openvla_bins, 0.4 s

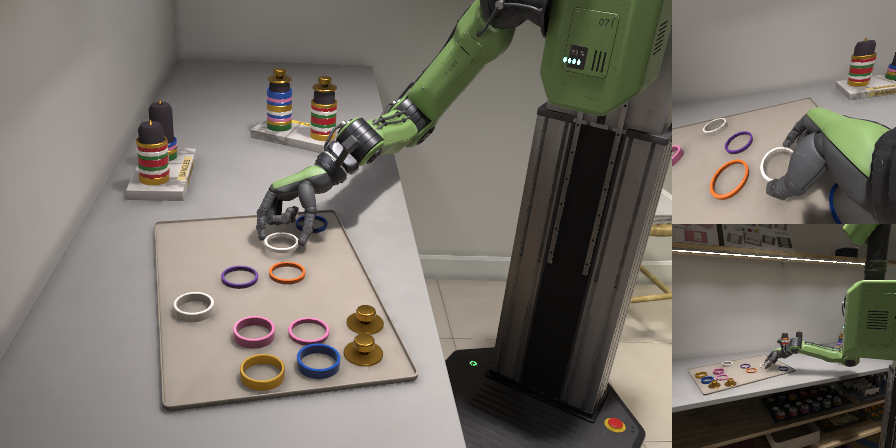R -94 20 1278, -17 96 -24, -98 -13 16, 37, tips 16 10 125, 15 81 126, 6 44 71, -10 40 63. Base. Camera 1450, 5 -88 -47

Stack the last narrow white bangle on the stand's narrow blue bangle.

104 81 133 126 169 146 90 128 128 128 128 128 128 128 128 128 128 128 128 128 128 128
